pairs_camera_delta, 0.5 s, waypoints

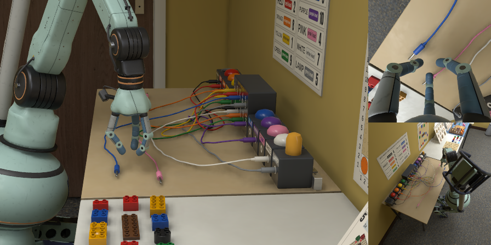R -125 60 1469, 0 96 30, 92 -11 37, 31, tips 0 -24 147, 21 12 147, -21 11 147. Base. Camera 1292, 1 -96 -29

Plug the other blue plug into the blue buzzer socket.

position x=-38 y=+3 z=+1 rotation rx=-0.1 ry=+9.7 rz=+5.9 grip=+1 thumb thumb_x=+0 thumb_y=+0 thumb_z=+0 index index_x=+0 index_y=+0 index_z=+0 middle middle_x=+0 middle_y=+1 middle_z=+0 | base forward=+0 left=+0 turn_left=+0.0
